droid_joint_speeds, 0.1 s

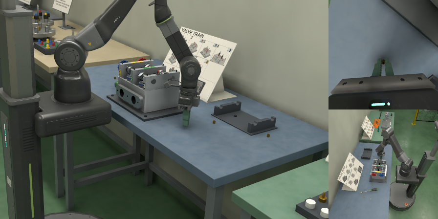R joints 33 51 97 0 32 -160, 406 -300 19, 0 0 -100, 80 60 0, 9. Torso joints 545. Base. Camera -646 -1530 695, 57 74 -36, 81 -59 5

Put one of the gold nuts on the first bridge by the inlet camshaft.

[-0.03, -0.39, 0.06, 0.00, 0.35, -0.06, 0.94, 0.000, 0.000, 0.000, 0.00]
